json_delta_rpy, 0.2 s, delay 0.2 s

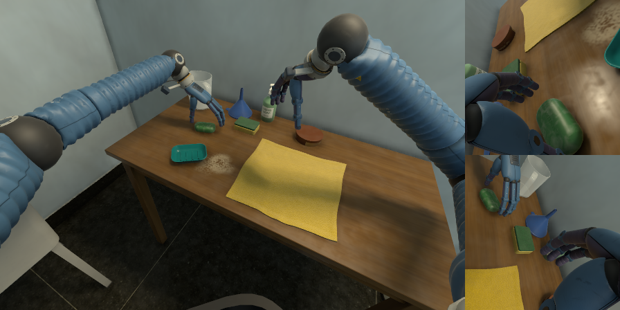R 595 -348 975, 0 0 -100, 100 0 0, 116, tips 15 -27 139, 23 111 142, 6 111 142, -11 111 137. L 868 -139 804, 2 5 -100, 43 90 5, 111, tips 13 -6 147, 25 -131 135, 6 -135 140, -13 -132 133. Camera 142 -31 1288, 69 -24 -68, -30 -95 4

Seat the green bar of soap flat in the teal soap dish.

{"right": {"position": {"x": -0.2, "y": -0.2, "z": 0.0}}, "left": {"position": {"x": -0.5, "y": -0.4, "z": -1.6}}}
